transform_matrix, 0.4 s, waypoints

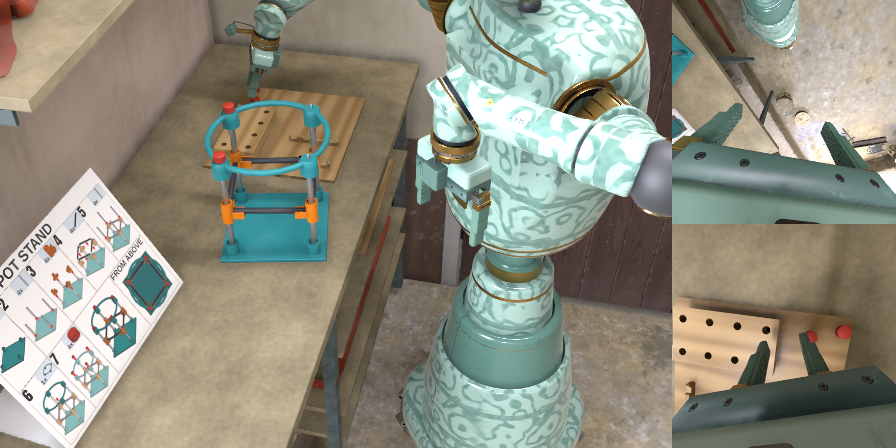R 361 -683 83, 32 -7 -94, -26 -97 -2, 42. L 312 252 379, 0 0 -100, -23 97 0, 110. Base. Camera 807 1109 1228, -26 -71 -66, -93 37 -4
right matrix: 0.909 -0.261 0.324 0.361 -0.251 -0.965 -0.073 -0.683 0.332 -0.015 -0.943 0.083; gripper: 0.042
left matrix: -0.973 -0.229 0.005 0.312 -0.229 0.973 -0.001 0.252 -0.004 -0.002 -1.000 0.379; gripper: 0.110
base: 0.000 0.000 0.000

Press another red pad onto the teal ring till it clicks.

right matrix: 0.896 -0.291 0.335 0.346 -0.279 -0.957 -0.086 -0.719 0.345 -0.017 -0.938 0.051
left matrix: -0.975 -0.223 0.006 0.313 -0.223 0.975 -0.001 0.253 -0.006 -0.002 -1.000 0.380
base: 0.000 0.000 -0.001
